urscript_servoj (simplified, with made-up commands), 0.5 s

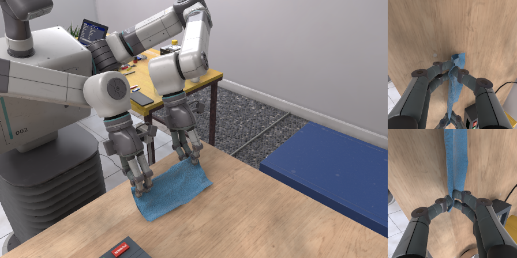R joints 151 15 -118 117 99 -65 101, 594 6 55, 40 -5 -92, 91 -11 40, 0, tips 0 -7 145, 12 6 146, -12 7 146. L joints 148 46 -121 108 -84 66 51, 612 164 57, 41 -5 -91, 91 -11 41, 0, tips 0 6 145, 12 -8 146, -12 -7 146. Torso joints 120. Camera 1038 -310 563, -56 63 -54, 75 67 1
right: servoj([2.6367, 0.2629, -2.0614, 2.0357, 1.7217, -1.1304, 1.7633])
right: rq_move(255)
right: set_thumb([0.000, -0.007, 0.145])
right: set_index([0.012, 0.006, 0.146])
right: set_middle([-0.012, 0.007, 0.146])
left: servoj([2.5771, 0.8115, -2.1198, 1.8890, -1.4614, 1.1465, 0.8843])
left: rq_move(255)
left: set_thumb([0.000, 0.006, 0.145])
left: set_index([0.012, -0.008, 0.146])
left: set_middle([-0.012, -0.007, 0.146])
set_torso([0.120])

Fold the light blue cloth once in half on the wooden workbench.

right: servoj([2.6004, 0.2257, -2.1178, 2.2601, 1.2816, -1.2062, 2.1769])
right: set_thumb([0.000, -0.006, 0.145])
right: set_index([0.012, 0.005, 0.146])
right: set_middle([-0.012, 0.006, 0.145])
left: servoj([2.5539, 0.9428, -2.1082, 2.1920, -1.8878, 1.0658, 1.2179])
left: set_thumb([0.000, 0.004, 0.144])
left: set_index([0.012, -0.007, 0.146])
left: set_middle([-0.012, -0.006, 0.146])
